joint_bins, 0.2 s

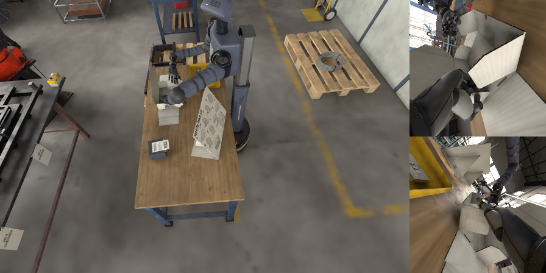R joints 9 30 -18 94 97 -72 -102, 439 -114 42, 27 51 -82, -27 85 45, 29, tips 57 103 74, 26 141 100, 4 153 102, -18 145 97, -40 123 85. L joints 93 38 -142 106 -23 -16 70, 503 132 32, 50 4 -86, -9 100 0, 0, tips 17 -39 105, 20 -53 106, 6 -45 62, -10 -43 56, -22 -42 51. Torso joints 742. Base. Camera 185 1219 1280, 2 -53 -85, -100 6 -6

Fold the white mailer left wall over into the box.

147 122 119 101 130 116 144 75 127 128 128 128 128 128 128 128 128 128 128 128 128 128 128 128 128 128 128 128 128 128 0 128 128 128 128 128 128 128 128 128 128 128 128 128 128 128 128 128 128 128
